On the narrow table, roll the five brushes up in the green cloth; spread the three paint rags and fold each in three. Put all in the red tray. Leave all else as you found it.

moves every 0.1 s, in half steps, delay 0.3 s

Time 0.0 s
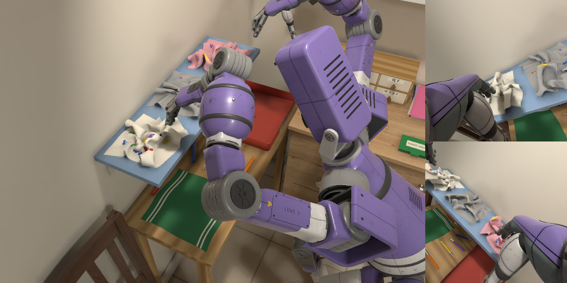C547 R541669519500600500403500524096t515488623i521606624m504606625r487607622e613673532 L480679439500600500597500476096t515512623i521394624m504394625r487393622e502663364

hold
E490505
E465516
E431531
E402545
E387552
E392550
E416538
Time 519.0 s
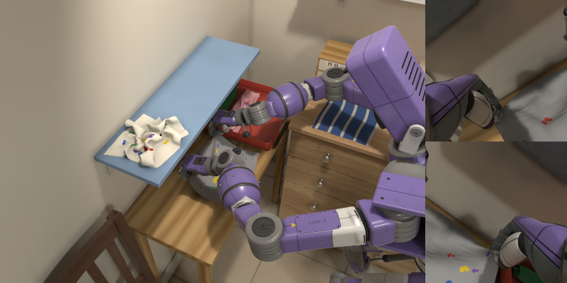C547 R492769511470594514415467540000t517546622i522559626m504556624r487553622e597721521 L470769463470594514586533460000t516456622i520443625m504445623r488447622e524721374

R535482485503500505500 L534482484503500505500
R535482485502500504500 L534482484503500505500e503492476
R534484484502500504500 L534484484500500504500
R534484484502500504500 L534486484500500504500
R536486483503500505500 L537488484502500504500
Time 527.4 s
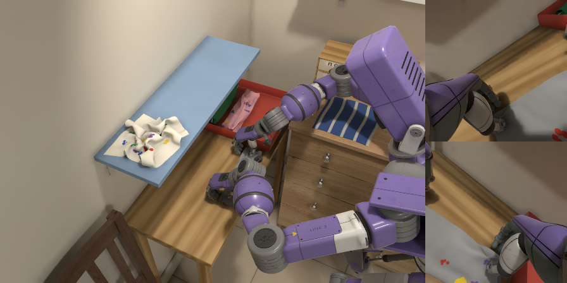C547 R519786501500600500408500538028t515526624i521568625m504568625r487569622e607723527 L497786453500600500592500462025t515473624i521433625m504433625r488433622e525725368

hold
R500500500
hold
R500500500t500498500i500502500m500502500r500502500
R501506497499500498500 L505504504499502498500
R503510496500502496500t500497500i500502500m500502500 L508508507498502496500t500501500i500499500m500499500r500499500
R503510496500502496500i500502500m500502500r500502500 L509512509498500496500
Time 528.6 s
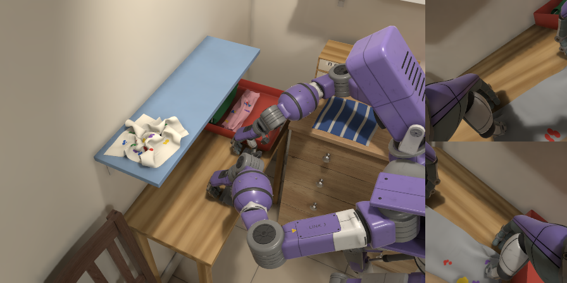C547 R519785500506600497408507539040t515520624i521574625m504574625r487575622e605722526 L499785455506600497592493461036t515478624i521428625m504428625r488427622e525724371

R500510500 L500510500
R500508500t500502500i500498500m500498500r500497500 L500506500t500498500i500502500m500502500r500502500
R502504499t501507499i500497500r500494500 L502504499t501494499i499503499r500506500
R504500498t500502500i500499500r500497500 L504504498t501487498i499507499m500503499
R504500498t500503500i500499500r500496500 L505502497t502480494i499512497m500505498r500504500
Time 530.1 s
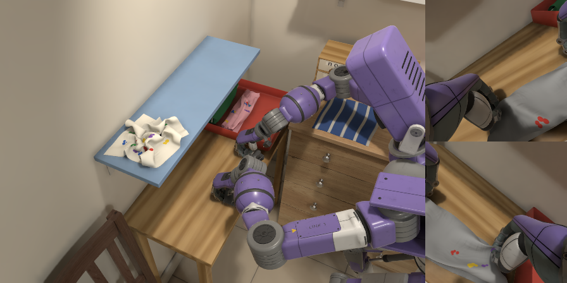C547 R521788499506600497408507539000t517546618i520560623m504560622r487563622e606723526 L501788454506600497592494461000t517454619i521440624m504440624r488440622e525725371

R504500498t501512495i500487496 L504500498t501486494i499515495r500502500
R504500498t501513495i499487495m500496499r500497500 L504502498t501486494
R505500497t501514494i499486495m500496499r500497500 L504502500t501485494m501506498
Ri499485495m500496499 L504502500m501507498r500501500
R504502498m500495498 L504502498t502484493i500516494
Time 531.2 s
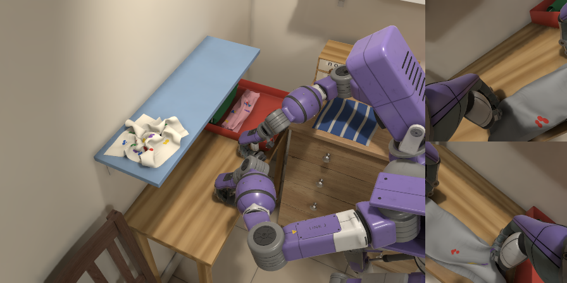C547 R523788498506600497408507539000t517547620i520560625m504556623r487555622e608724527 L502788454506600497592494461000t517454621i522440625m504441625r488445622e525725370

hold
Rt501516492m501495498
Rt501517492i500483493r500499500 Li500518493
R500500500m500495498e498492501 L502502499
R500492500501502502500 L500494500500502500500
R502482499i498482493 L500486500501502502500
R502480499502502504500r500499500 L500480500502502504500
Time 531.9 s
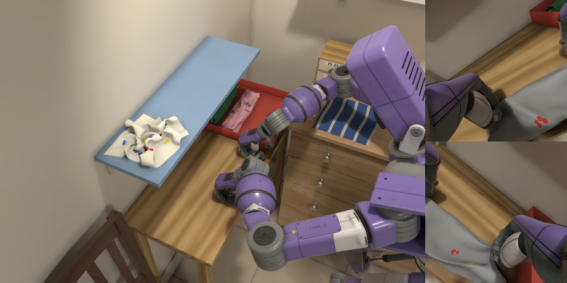C547 R523788498506600497408507539000t517547621i520560626m504554624r487554622e608724527 L502788454506600497592494461000t516454621i520440626m504442625r488447622e525725370

R502478499503502505500 L498478501503500505500
R500478500t501518492 L498478501503500505500
R500480500502500504500 L498478501502502504500
R500488500 L500486500
Rt501518491m501494497
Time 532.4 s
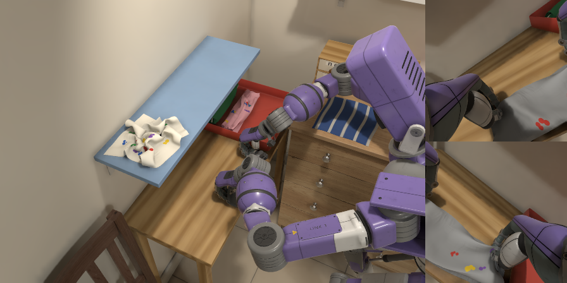C547 R523784498503600499409504540000t517547621i521560626m504554624r487552622e608721528 L502784454503600499592496460000t517455621i522440626m504442625r488447622e525724369

Ri499480492r500499500
R500500500
hold
hold
R504484498501502502500 L498484501501502502500
R506466499501504502500 L499466503501504502500
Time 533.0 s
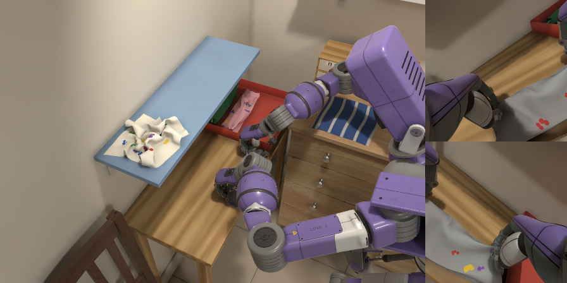C547 R523781498502600500409502540000t517547621i521560626m504555624r487551622e609721529 L502781454502600499591498459000t517455621i522440626m504442625r488447622e525723368

R507458501501506502500 L501458502501504502500e495474496
R507460501499506503500 L501460502501504502500
R505458504 L500458504501504502500
R505458504500502500500e504470507 L504456507
R506454506e503470505 L505454509500502500500
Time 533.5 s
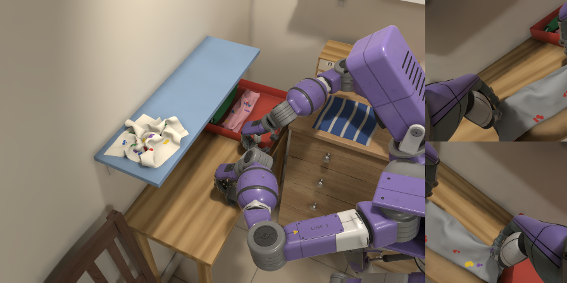C547 R524774498500600500410500543000t517547621i521560626m504555624r487551622e609718529 L502774454500600500590500457000t517455621i522440626m504442625r488447622e524720367

R507456508501502497500 L505458509
R505474504 L503474505
hold
R500500500
L500500500500502500500
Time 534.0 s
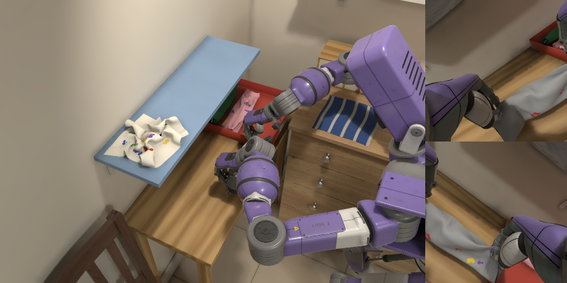C547 R526763499500600500411500545000t517547621i521560626m504555624r487551622e611712531 L503763456500600501589500455000t517455621i522440626m504442625r488447622e523714368

hold
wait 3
R498500501
L497502499
hold
L500500500
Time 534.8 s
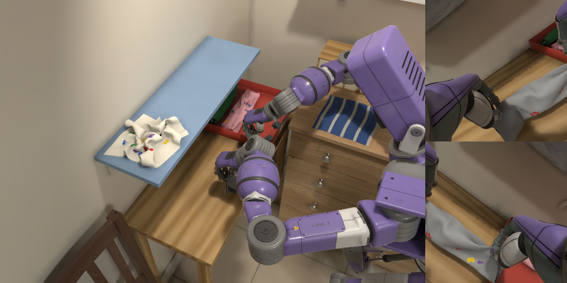C547 R526762500501600500411500545000t517547621i521560626m504555624r487551622e611711531 L503762456500600501589500454000t517455621i522440626m504442625r488447622e523714368

hold
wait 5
R508490510499500503500 L505490509
R513480520 L512480518501500502500
R516478525501500502500 L516478525
R517484527501500502500 L518484529501500502500
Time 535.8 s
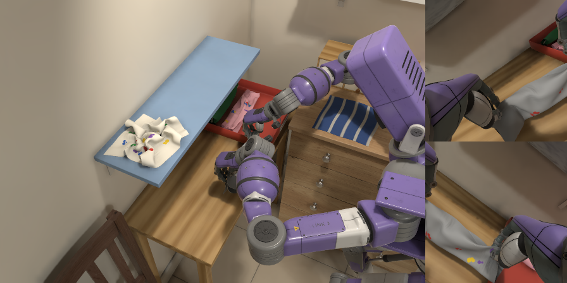C547 R526762500501600500411500545000t517547621i521560626m504555624r487551622e611711531 L503762456500600500589500454000t517455621i522440626m504442625r488447622e523714368

R523490538501500502500 L521490539
R530496550 L529494553501502502500e498496556
R533500560e553492519 L534498561499504503500e500494562
R535500565 L534500563e503496564
R536498567 L536500567500502500500e508500569
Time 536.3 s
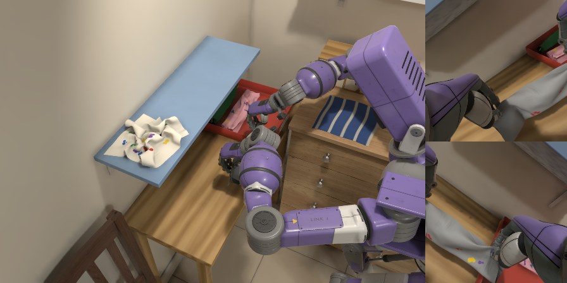C547 R530758507498600501411498545000t517547621i521560626m504555624r487551622e619710535 L507758463499600501589502454000t517455621i522440626m504442625r488447622e523713376

R538498570501500502500 L538498570502504499500e512500573
R539500572 L539498572e516500571
R541500576 L540500574501504502500e521500575
R538500575 L540500574501504502500e525498575
R537498573 L539500572501504502500
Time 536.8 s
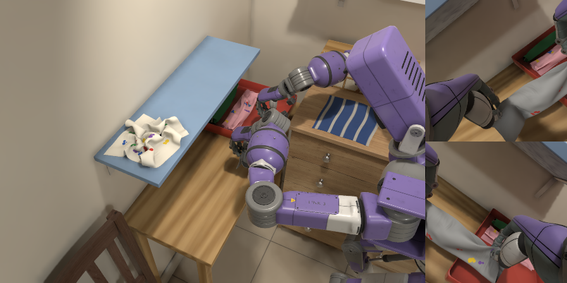C547 R540757525498600501411498545000t517547621i521560626m504555624r487551622e635708539 L517758481498600501587502451000t517454621i522440626m504442625r488447622e524712394

R538498570 L538500570
R538500570503502501500 L540500569500504500500
R536502567 L536498567
R532502562 L532502562503504501500
R527508558 L529510557e537498551
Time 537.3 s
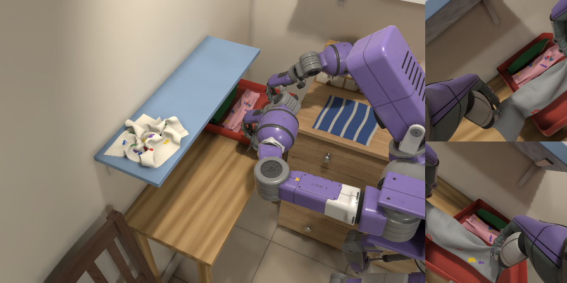C547 R551757545497600501411497545000t517547621i521560626m504555624r487551622e650708540 L528757502497600501586503449000t517454621i522440626m504442625r488447622e532712414

R522518549 L522518549
R519526544 L519524542
R514530538 L516530537
R506534524 L506534524500500500500
R499540510499500498500 L497540511499500498500
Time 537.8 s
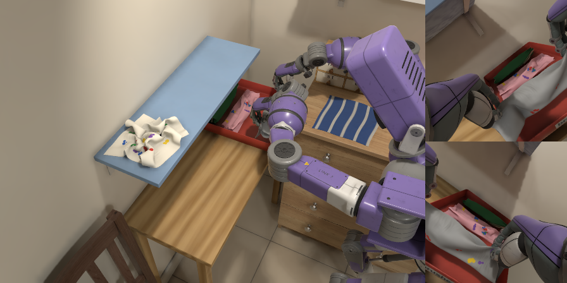C547 R560759562497600502411497546000t517547621i521560626m504555624r487551622e657708540 L537759518497600502584503447000t517454621i522440626m504442625r488447622e542712429

R492542507 L492542507
R491540505499500498500 L491540505499500498500
R491534505 L491534505
R489526506e479502503 L491526505
R489524504499500498500 L488522507500500500500
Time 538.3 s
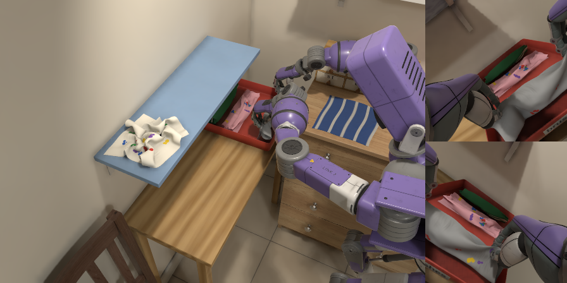C547 R561768567498600501411498546000t517547621i521560626m504555624r487551622e656711540 L538768524498600501585502447000t517454621i522440626m504442625r488447622e548718435

R488520507 L488522507499500498500
R488520507 L488520507
R488516507 L487516505
R492510502499500498500 Lm500508496
L498502501
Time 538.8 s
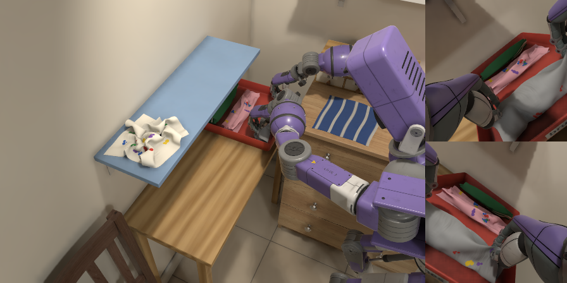C547 R558777569499600500411499546000t517547621i521560626m504555624r487551622e651713540 L535777526499600500585501447000t517455621i522440626m504442625r488447622e551721436

hold
hold
hold
B501500500
L500500500499500498500 B510500499
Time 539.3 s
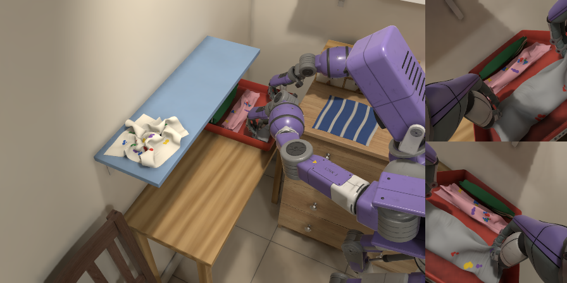C547 R556779570500600500411500546000t517547621i521560626m504555624r487551622e648714540 L533779526499600500585501447000t518455621i522440626m503442625r488447622e553722437

B524499498
L495504503 B534499498
B533499498
B520500498
hold
hold
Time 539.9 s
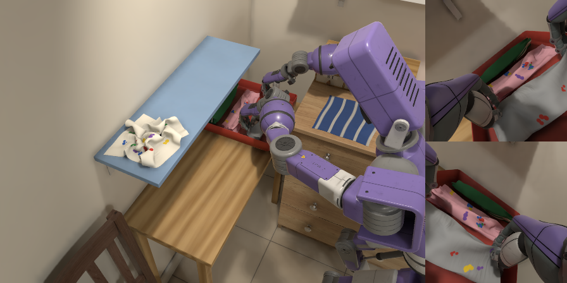C547 R550779575500600500411500546000t517547621i521560626m504555624r487551622e642714544 L527779531500600500584500446000t518455621i522440626m503442625r488447622e545722442

hold
hold
hold
hold
R500500500 L500500500
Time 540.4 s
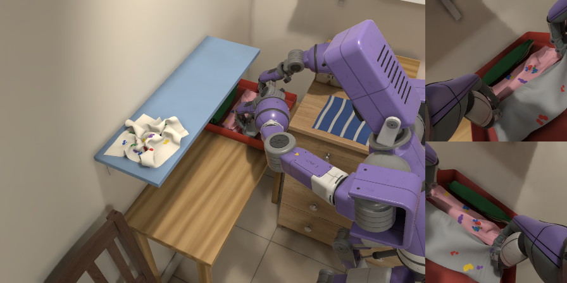C547 R546779577500600500411500546000t517547621i521560626m504555624r487551622e638714547 L523779534500600500584500446000t518455621i522440626m503442625r488447622e541722445

R495502503 L495502503
R490504506501500502500 L490506506501498502500
R485506506502498503500 L488508507
R488508507 L489508504502500503500
R491512505502500503500 L491510505502500503500
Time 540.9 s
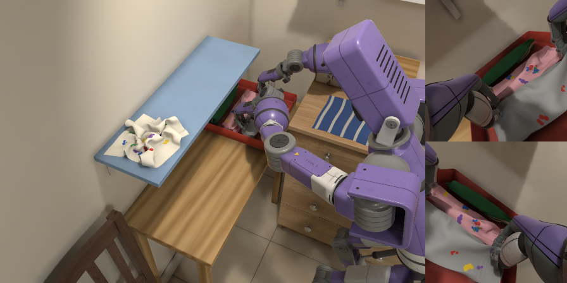C547 R545779578500600500411500546000t517547621i521560626m504555624r487551622e637714547 L521779534500600500584500446000t518455621i522440626m503442625r488447622e542722445

R492514502503500505500 L493514504502500503500
R495518503 L495516503502500503500
R497516502502500503500 L495516503503500505500
R498510501 L498512501
hold
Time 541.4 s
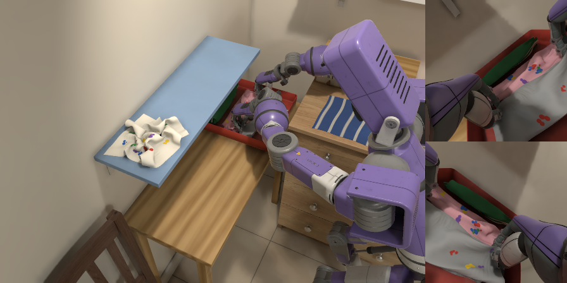C547 R542782579496600502411496546000t517547621i521560626m504555624r487551622e635715546 L519782536497600502584504447000t518455621i522440626m503442625r488447622e544724446

L500500500
hold
Ri499481493 Lt501484493i498517494m501507497
Rt501512495i499484495m500495498r500502500 L498500501t500486494i498516494m501506497
R498500501t499498501i500493498m500501500r500506500 Lt500487494i498515494
Rt498489503i500498499m500504501r500508500 L498500501t500492497i499511496m500502499r500499500
R498500501t498488503r500505500 L498500501t499503501i500505498m500498501r500495500
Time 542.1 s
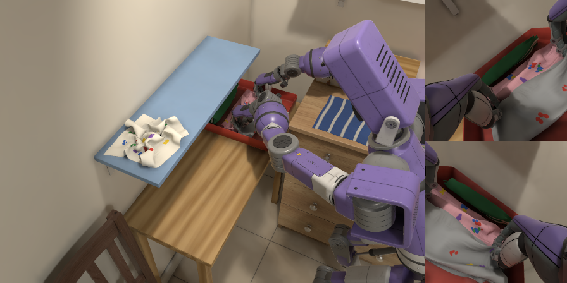C547 R542784579495600502411495546000t517547621i521560626m504555624r487551622e634717546 L518784536495600503584506447000t517455621i521440626m504443625r488447622e544725446

R498500501t499486501i500503499m500506500r500506500 L498500501t498512503i501499500m500494502r500492500
R497500502t500495500i500502500m500502500r500502500 L498500501t498512503i500499500r500494500
R497500502t500495500i500506500m500505500r500505500 L497500502t499513502i500494500m500493501r500493500
R497498502t500498500i500504500m500503500 L497498502t500505501i500498500m500498500r500498500
R495498503t500495500i500506500m500505500r500506500 L495498503t500506500i500494500m500495500r500495500
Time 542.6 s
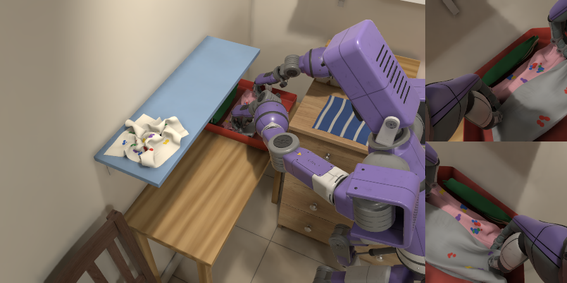C547 R541784580495600502411495546012t515533624i521559625m504560625r487560621e634717546 L518784536495600503584506447006t516462623i521441625m504441625r488441622e545725447

R494498501t500498500i500502500m500502500r500503500 L495498503t500501500i500498500m500498500r500498500
R494498501t500495500i500505500m500505500r500505500 L495498503t500506500i500494500m500494500r500494500
R495498503t500497500i500502500m500503500r500502500 L495498503t500502500i500498500m500498500r500498500
R497494502501500502500t500496500i500504500m500504500r500504500 L497494502t500505500i500496500m500496500r500496500
R497486502502500503500r500502500 L497488502502500503500t500502500i500499500m500499500r500498500
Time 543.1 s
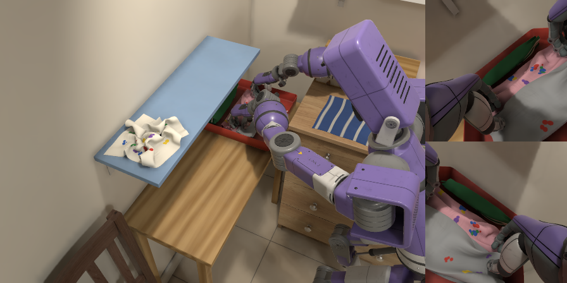C547 R540784580495600502411495546022t515528624i521566625m504566625r487566622e632717546 L517784537495600503584506447022t515471624i521435625m504435626r488434622e546725448

R497482502502500503500t500497500i500503500m500503500r500503500 L496482500t500504500i500497500m500497500r500497500
R498482501503500505500 L497480499503500505500t500502500r500498500
R503480498505500509500m500501500 L502480499506500506500i500498500
R508476493506500510500 L508478493508500510500
R513474490504500511500 L512474489507500512500
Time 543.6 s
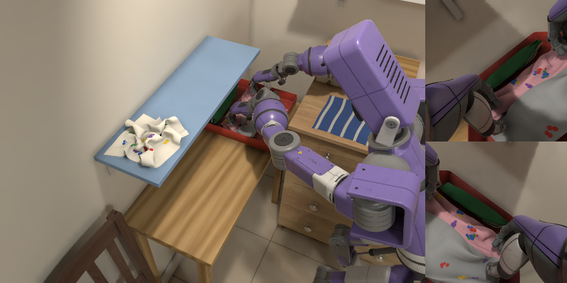C547 R539781581493600504411492546033t515523624i521571625m504571625r487571622e633716546 L515781538493600504584508447032t515477624i521430625m504430626r488429622e545724448

R516474487505500513500 L516474487507500512500
R516474487507500512500 L516476487506500510500
R516474487506500510500 L516476487506500510500e482502485
R511486491 L510484492e491506489
R503496498501500502500 L503494498501500502500
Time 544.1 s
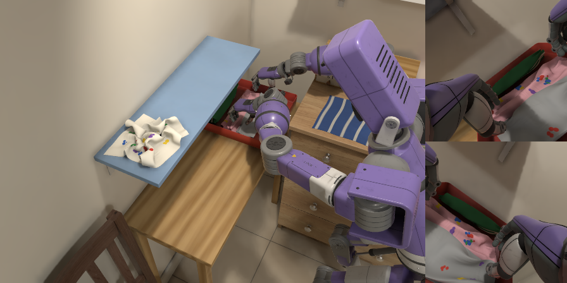C547 R541774579482598509413480545034t515523624i521571625m504572625r487572622e641715546 L518774535483598511583520448033t515477624i521429625m504429626r488428622e539722443

hold
hold
R505486468 L507486467
R510472435501500502500 L512472431501498502500
R509464422 L512464418
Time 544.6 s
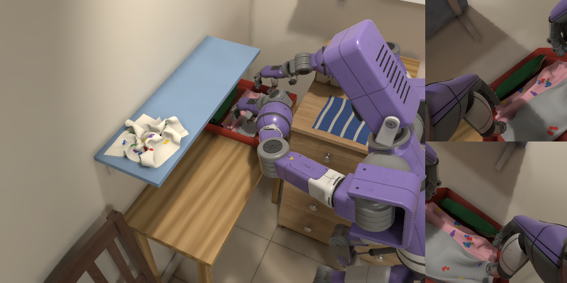C547 R543771577479597511414476544034t515523624i521571625m504572625r487572622e646714546 L519771534479597513582524448033t515477624i521429625m504429626r488428622e536723440

R509464422 L510464419e451486440
R505466426 L507464423500498500500e457482444
R502464426499498503500 L502462421e461482442
R495458425498498501500 L495456421499498498500e463478438
R488454429498498497500 L487454423498498497500e468476438
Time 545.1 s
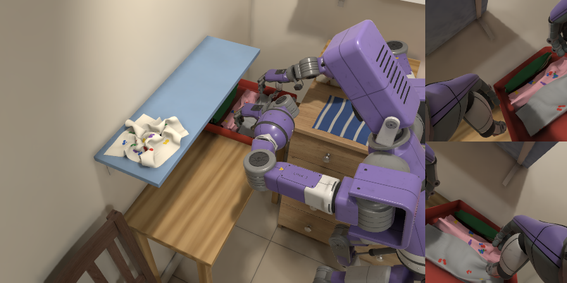C547 R545764562478597512414475544034t515523624i521571625m504572625r487572622e651712545 L522764518478597514582526449033t515477624i521429625m504429626r488428622e525721428

R483450427497498495500 L482450423495498496500e470476434
R483450427497498495500 L480448422495500496500e472474429
R483450427497498495500e450484505 L480448422495500496500e476468433
R481448428497498495500 L480446422495498496500e480468431
R481446428 L477446421497498495500e485470428
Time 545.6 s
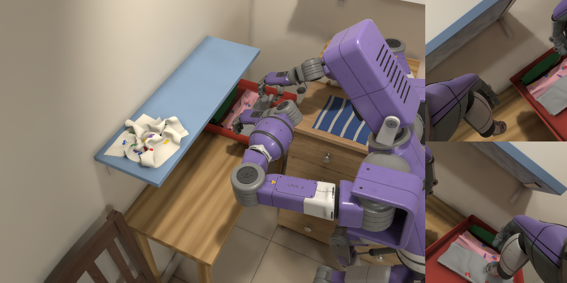C547 R542751540479597510413476544034t515523624i521571625m504572625r487572622e648710546 L519751495480597513583524450033t515477624i521429625m504429626r488428622e515716411

R479446429498498497500 L476446424497500495500e490472425
R477446430497498495500 L475446427497500495500e496472427
R476448431499498494500 L473448430497498495500e500472429
R470448434500496496500 L470446434496500497500
R467448441498496497500 L469446440496502497500
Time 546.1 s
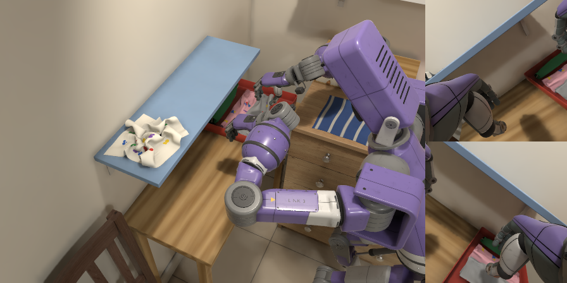C547 R537736520482598508412480543034t515523624i521571625m504572625r487572622e632706547 L513736473483598510584519450033t515477624i521429625m504429626r488428622e510708390

R466446443498496497500 L467446445498502497500
R466446443498494497500 L465444446498502497500
R465444442498494497500 L466442443498502497500
R465444442498496497500e439456465 L467442445498502497500
R465444442498496497500 L465444446498502497500e514478456
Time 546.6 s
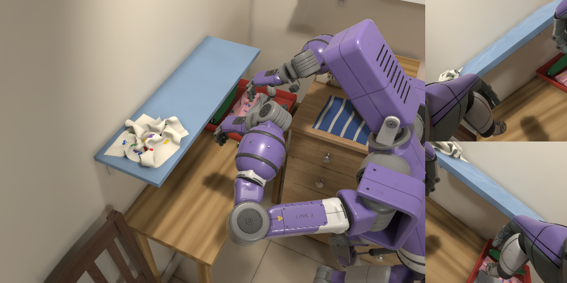C547 R530723504486599507410484540034t515523624i521571625m504572625r487572622e611698543 L506723458486599508585516449033t515477624i521429625m504429626r488428622e511701372

R463446442498496497500 L465444446498502497500
R463450442499496498500 L465448446496502497500
R463454442499494498500 L466452448496502497500
R463454442499494498500 L466452448498502497500
R461460442498494497500 L464454447498502497500
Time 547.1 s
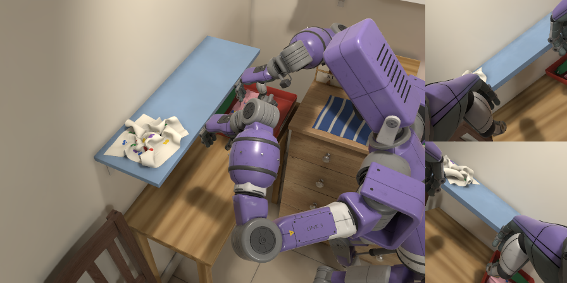C547 R519706486490599504407489536034t515523624i521571625m504572625r487572622e594686533 L496706441490599507584512447033t515477624i521429625m504429626r488428622e515696359

R451470445498494497500 L455466452498502497500
R442478452498492497500 L445474459498504497500
R435484456500492496500 L442478466496504497500
R430484456500492496500 L439478468496504497500
R425486455498490497500 L436480467496504497500e499484510
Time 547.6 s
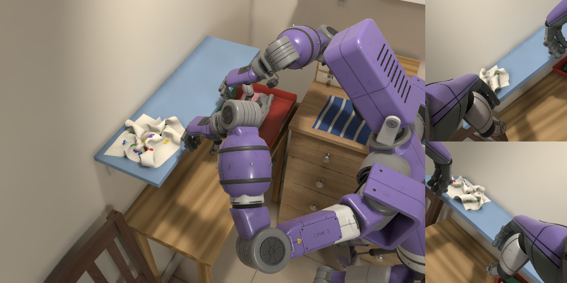C547 R507696471493600502405493531034t515523624i521571625m504572625r487572622e581678518 L485694427494600505583507445033t515477624i521429625m504429626r488428622e518693352

R423488456498490497500e471476415 L431482467498504497500
R425490459499492498500e475468406 L432484469498504497500
R427488463499492498500e483472395 L439486472496504497500
R451494477500494500500e487484423 L458492482
R480496493
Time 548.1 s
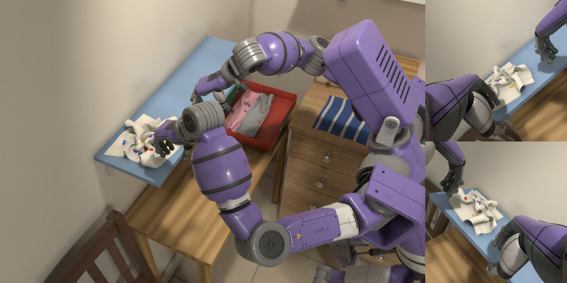C547 R487692459499600501403499523034t515523624i521571625m504572625r487572622e569674497 L467689418498600502581503441033t515477624i521429625m504429626r488428622e518690354

R497498502
hold
L500500500500500500500
B507503502
B519507506
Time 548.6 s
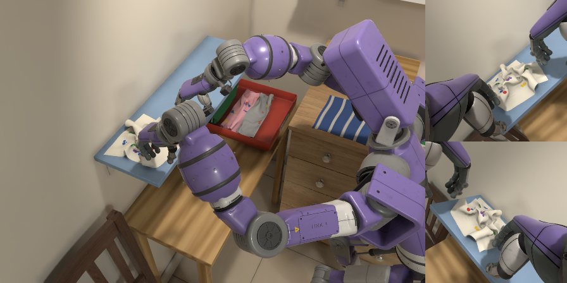C547 R479691455499600500402499519034t515523624i521571625m504572625r487572622e567670481 L460687415499600501580501440033t515477624i521429625m504429626r488428622e517688358

B528510509
B527510509
B517507505
hold
hold
